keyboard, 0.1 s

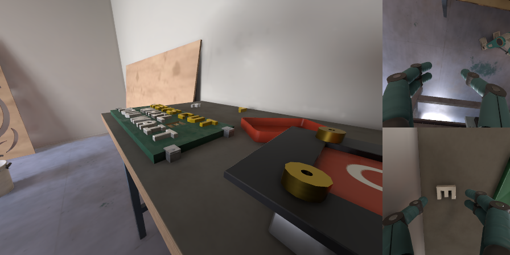R 634 73 94, 1 100 0, -69 0 -73, 72, tips 0 -45 145, 12 44 147, -12 44 147. L -546 -23 268, 0 100 0, 70 0 -71, 56, tips 0 37 145, 12 -35 147, -12 -36 146. Base. Camera 130, 0 34 94, 100 0 0

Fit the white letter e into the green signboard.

R> f1 x10 L> x1
